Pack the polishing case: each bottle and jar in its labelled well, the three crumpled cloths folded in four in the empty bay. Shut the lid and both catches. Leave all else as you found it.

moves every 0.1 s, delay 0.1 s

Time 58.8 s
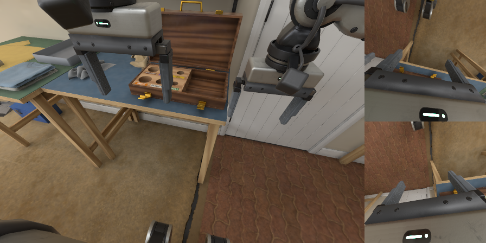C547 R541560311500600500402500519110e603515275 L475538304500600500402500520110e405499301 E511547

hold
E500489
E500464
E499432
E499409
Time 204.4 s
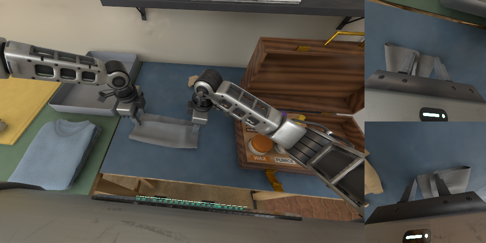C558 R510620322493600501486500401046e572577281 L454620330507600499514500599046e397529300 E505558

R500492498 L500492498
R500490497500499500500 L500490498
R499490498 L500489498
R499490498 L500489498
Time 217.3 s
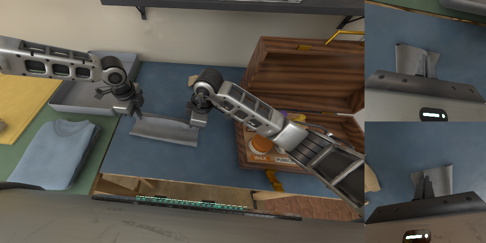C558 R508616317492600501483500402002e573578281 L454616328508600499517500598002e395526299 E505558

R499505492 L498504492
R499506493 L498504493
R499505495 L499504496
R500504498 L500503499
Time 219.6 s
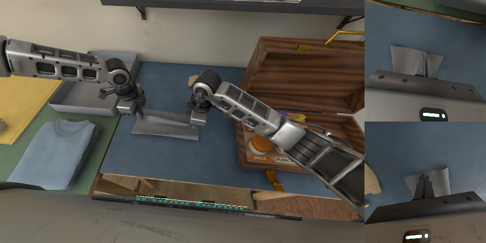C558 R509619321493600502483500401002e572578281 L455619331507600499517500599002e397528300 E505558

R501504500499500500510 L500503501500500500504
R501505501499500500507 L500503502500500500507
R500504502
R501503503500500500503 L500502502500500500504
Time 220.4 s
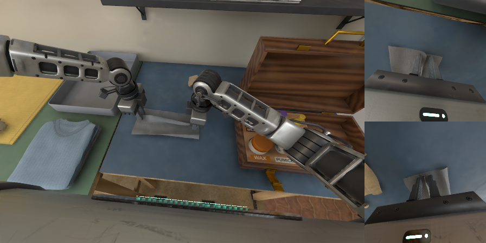C558 R509620322493600501483500401017e572578282 L455620333507600499517500599018e398529301 E505558

R501505504 L500503504
R501505504499500500505 L501503503500500500505
R502505504 L501503503
R502505504500500500506 L501503503500500499505
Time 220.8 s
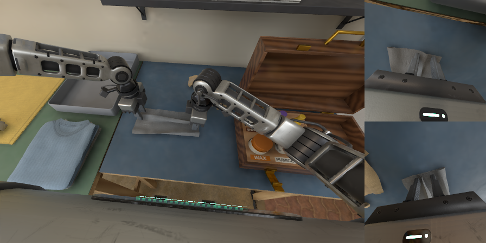C558 R509620323493600501483500401028e571577282 L455620334506600499517500599028e399529302 E505558

R502505503 L501503503
R501505503499500500503 L500503503500500500503
R501505503 L500503503
R501505502 L501503502
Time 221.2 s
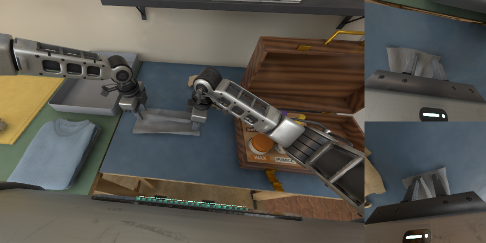C558 R509620324493600501483500401036e571577283 L455620335507600499517500599036e399529302 E505558

hold
L500503501
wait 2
R500501501500500500500
hold
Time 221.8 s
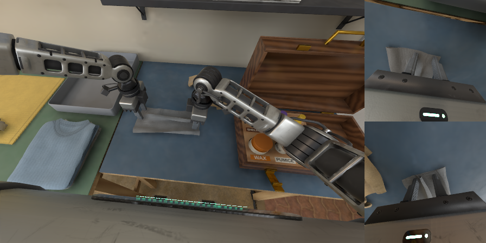C558 R510620325493600501483500401036e571577283 L455620336507600499517500599036e400529302 E505558

hold
R500501500
R500500500
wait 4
R500501501500500500505
hold
hold
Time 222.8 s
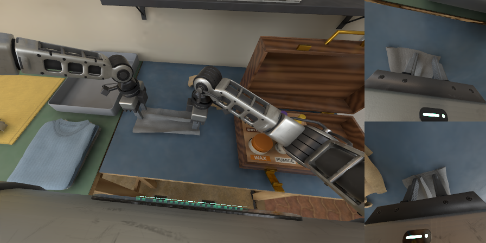C558 R510620325493600501483500401040e571577283 L455620336507600499517500599036e400529302 E505558

hold
R500500500500500500506
hold
hold
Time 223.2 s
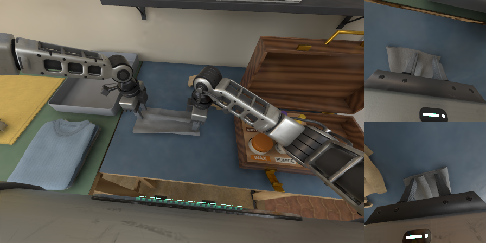C558 R510620325493600501483500401047e571577283 L455620336507600499517500599036e400529302 E505558

hold
R500501500500500500506
hold
R499500500500500500505
hold
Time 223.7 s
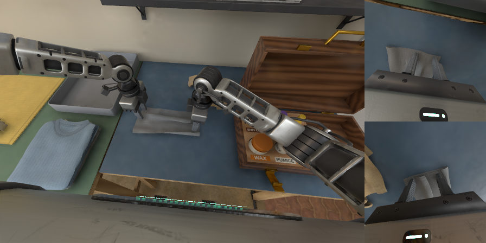C558 R510620325493600501483500401053e571577283 L455620336507600499517500599036e400529302 E505558

R500500500500500500506
hold
R500501501500500500505
hold
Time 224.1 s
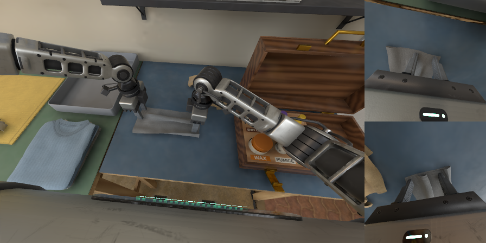C558 R510619325493600501483500401064e571577283 L455620336507600499517500599036e400529302 E505558

R500500500500500500506
R500500500
R500501500500500500505
hold
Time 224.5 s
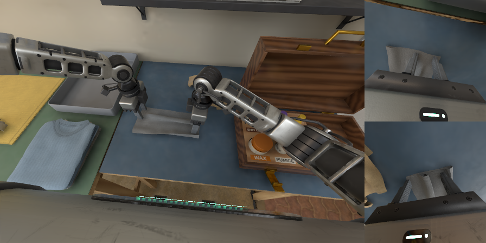C558 R510619325493600501483500401075e571577283 L455620336507600499517500599036e400529302 E505558

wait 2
R500499500 L500500500
R500498500499500500500 L500497500
R501493500 L500491500
R500488500500500500490 L501487499500500499500
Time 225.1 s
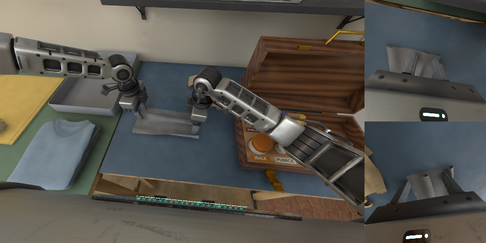C558 R510619324493600501483500401080e571577282 L455619336507600499517500599036e399529302 E505558

R499489500 L507489498
R498493500500500500487 L514493496500500499497
R497496501500500501500 L521496494
R497498501500500501487 L525498493499499499500
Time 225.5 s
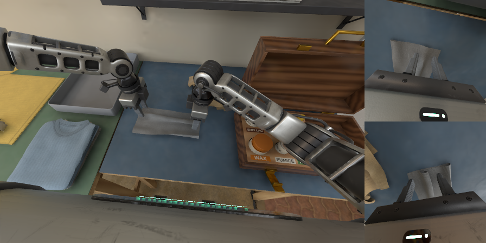C558 R509615324493600501483499401057e571575284 L458615335508600499517500599033e399527302 E505558

R497500500500499501500 L526500493
R497501500500499501487 L526501493500499499500e515499509
R496501500 L526500493
R497501500500500501496 L525500493500500498497
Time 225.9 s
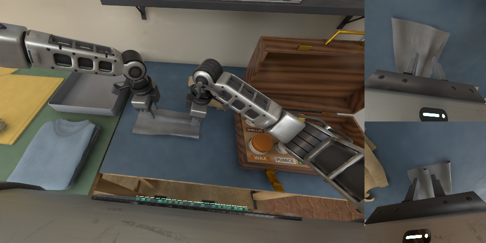C558 R508614325491600501484499401031e571575284 L469614332509600498516500599033e406527306 E505558

R498503500 L518504494500500498497
R499507500500500501500 L511507497
R499509500 L505509499
R500510500 L501510500
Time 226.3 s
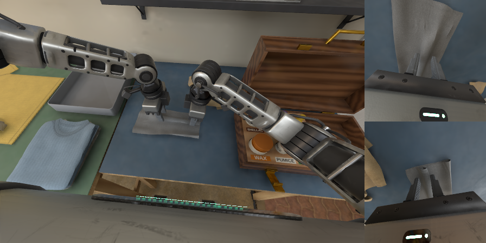C558 R507616325490600501484499401027e570576284 L478615329511599499516500599030e411529308 E505558

R500508500 L500508500
R501506500 L500505500
L500503500
R500502500
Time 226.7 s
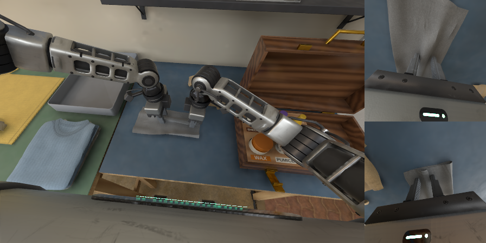C558 R507619325490599501484499401027e570577283 L478619329511599499516500599030e412531309 E505558

R500501500
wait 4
R500502500 L500501500
R500503500 L500502500
L500503500
R500504500500500500506 L500503500499500500504
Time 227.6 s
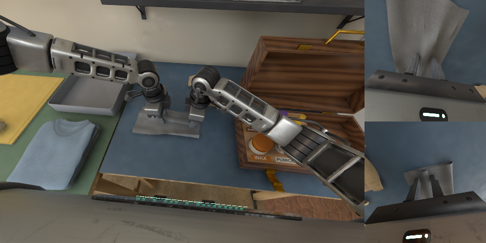C558 R507619325490599501484499401027e570577283 L478619329511599499516499599030e412531309 E505558

hold
hold
hold
R500504500499500500505 L500503500500500500504
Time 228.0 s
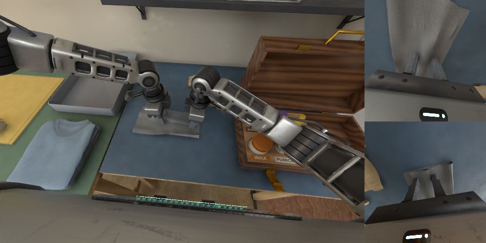C558 R507619325490599501484500401032e570577283 L478619330511599498516500599034e412531309 E505558

hold
R500503500500500500506 L500503500500500500503
hold
R500504500499500500506 L500503500499500500504
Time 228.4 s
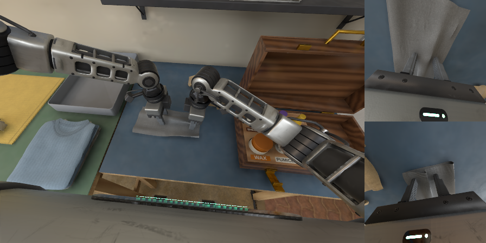C558 R507619325490599501484500401043e570577283 L478619330511599499516499599041e412531309 E505558

hold
R500504500500499500506 L500504500500500500504
hold
R501503500499500500505 L499503500499500500503
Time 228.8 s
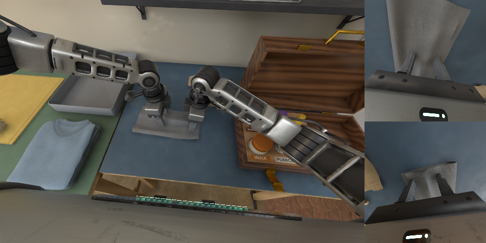C558 R507619325490600502484500401054e570577283 L478619330511599499516499599048e412531309 E505558

hold
R501504500499500500506 L500504500500500500504
hold
R500504500500500500505 L499504500499500500504
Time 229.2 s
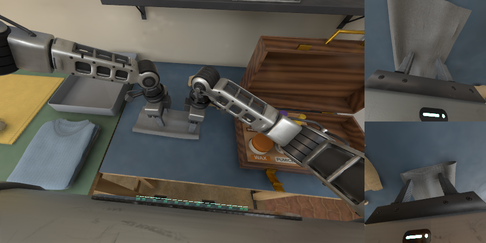C558 R507619325490599501485500401065e570577283 L478619330511599499516499599054e412531309 E505558

hold
R501503500
hold
hold
R500502500 L500502500
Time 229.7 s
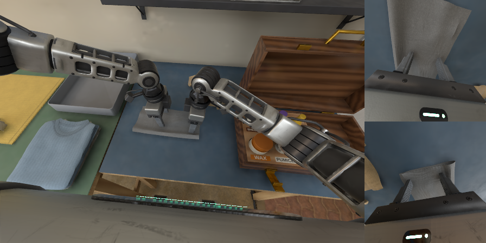C558 R507619325490599502485500401069e570577283 L478619330511599499516500599058e412531309 E505558

R500499500 L499500500
R500495500 L500496500
R500490500 L500491500
R500487500 L500486500500499501500
R499486501500499500500 L498485500
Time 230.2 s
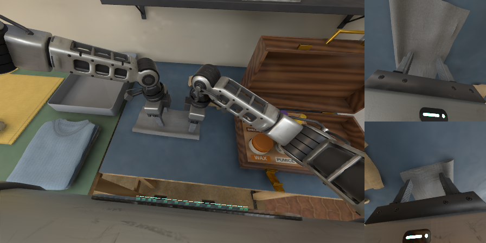C558 R507617324490599501485500401070e570576283 L478617329511599498516500599058e411530308 E505558

R497487501500495500500 L495485500500499501500
R495489500500491500500 L491485498500498500497
R493492500500488499500 L487484498500497500500
R492494501501485499497 L485485498500496500500
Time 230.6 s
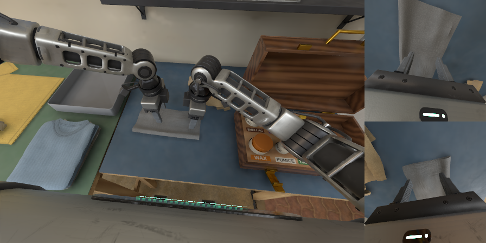C558 R506612325490599500492500400070e569574285 L476610329510600499513500599055e408527307 E505558

R491495500501483499500 L483485498500495501500
R490496500501482498500 L482485497500495501500e486487491
R490496501500482498500 L482485497500496501500e485488490
R490495501500482499500 L482485497499496501500
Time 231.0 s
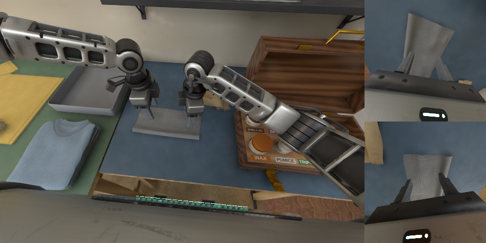C558 R502609325492600500517501401067e566571289 L469604328509600500506500600055e402522303 E505558

R491496501501482499500 L481485497499495501500
R490496501501482499500 L482485497500495500497
R490496500501482499500 L482485497500496500500
R490495501501482499497 L482485497500496501500
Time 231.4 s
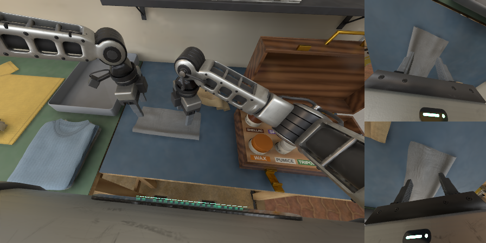C558 R497608325495600498543501410067e563568292 L461597326508600500499500600055e394519297 E505558

R491495501501482498500 L482485497500496501500
R491495501501482498500 L482485497500495501500
R490496500500482499500 L482485497500495501500
R490496501500483499500 L482484497500495501500
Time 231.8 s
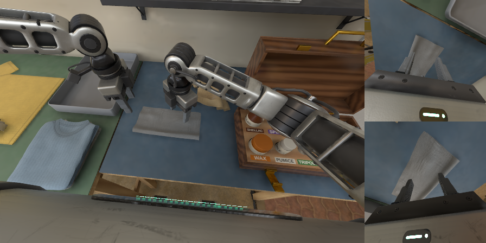C558 R493606325498600499567501425064e559564295 L453591325507600500493500600052e388517291 E505558

R490498501501482499500 L483485497500495500497
R491501501501482499500 L483485498500495500496
R491505501501482500500 L485485497499495501500
R491508501500482500500 L487485497499494501500
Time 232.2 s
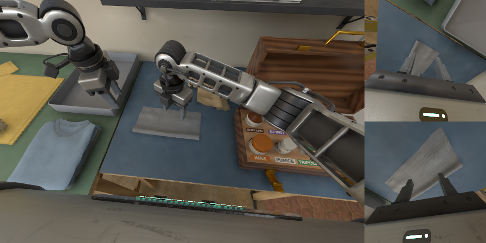C558 R489605326500600499584500446064e554561297 L445584324507600501485500599048e382516284 E505558

R491511500500482500500 L488486497500493500500
R490513500500483500500 L489486497500492500500e493495488
R492512500500485500500 L491487497500493500500
R494511500500487500500 L492489497500495500497
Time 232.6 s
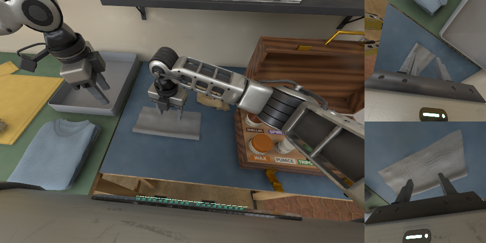C558 R485609326500600499596500471064e551560298 L440577322506600502475500597048e379515279 E505558

R495508500500490500500 L494492498500496500497
R497505500500494500500 L496495499500497500497
R498502500500497501500
R499500500
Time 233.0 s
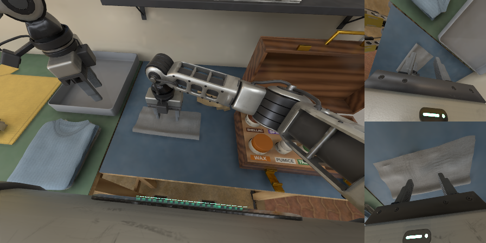C558 R483613326500600499599499486064e549560298 L437573321506600502468500595045e377515275 E505558

hold
hold
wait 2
R500503500
R500506500501500500500
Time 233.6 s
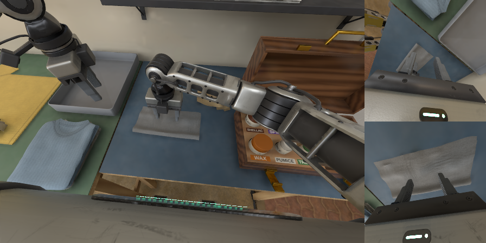C558 R482613326500600499599500487064e549560297 L437573321506600502468500595045e377515275 E505558

R501510499501500499500
R501512499
R500510500
R500507500501500500500
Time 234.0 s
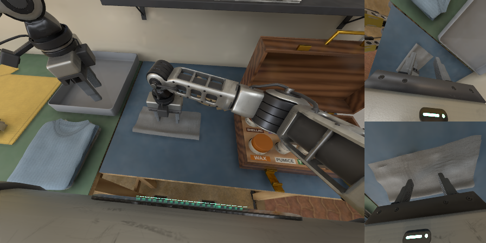C558 R483617326501600500599499487064e549561297 L437573321506600502468500595045e377515275 E505558

hold
hold
hold
R500501500
R500503500
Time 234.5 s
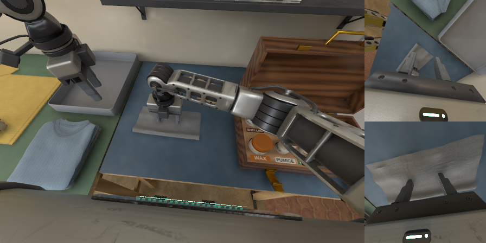C558 R483619326501600501599500487064e549562296 L437573321506600502468500595045e377515275 E505558

R500504500
R499504500
R500504500
R500504500500500500497
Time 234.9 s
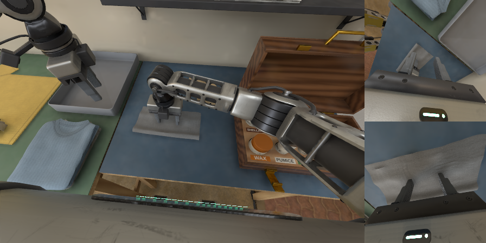C558 R483620326500600501599500487064e548563296 L437573321506600502468500595045e377515275 E505558

R500504500500500500490
hold
hold
hold
R501503500500500500495
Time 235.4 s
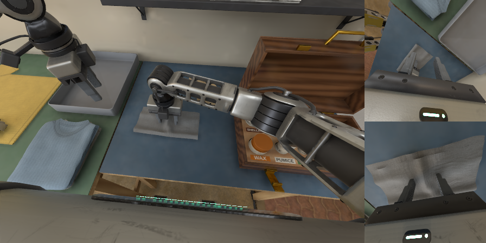C558 R482620326500600501599500487054e548563296 L437573321506600502468500595045e377515276 E505558

hold
hold
R501504500
R501504500499500499493
hold
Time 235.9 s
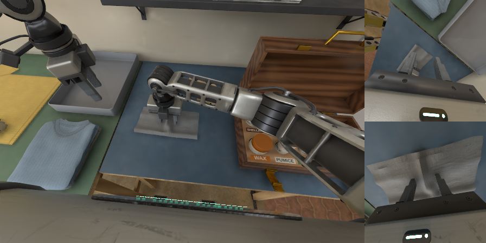C558 R482620326500600501599500487049e548563296 L437573321506600502468500595045e377515276 E505558

R501504499500500500500
hold
R501504500500500500494
hold
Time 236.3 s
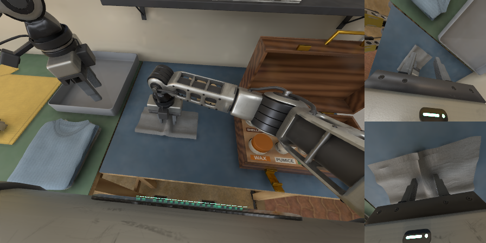C558 R482620326500600501599500487042e548563296 L437573321506600502468500595045e377515275 E505558

hold
hold
R501504500500500499494
hold
hold
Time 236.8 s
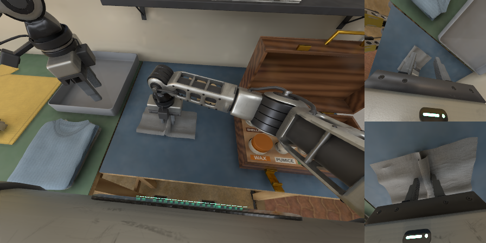C558 R482620326500600501599500487031e548563296 L437573321506600502468500595045e377515276 E505558

hold
R501505499500500500493
hold
hold
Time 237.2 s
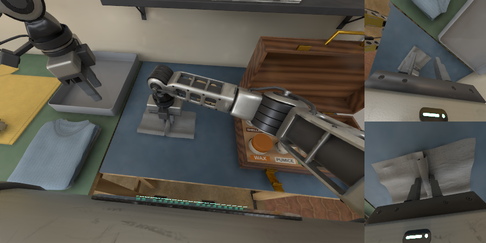C558 R482620326500600501599500487024e548563296 L437573321506600502468500595045e377515276 E505558

R501504500
R501504500499501499494
hold
R502505499500500500500
hold
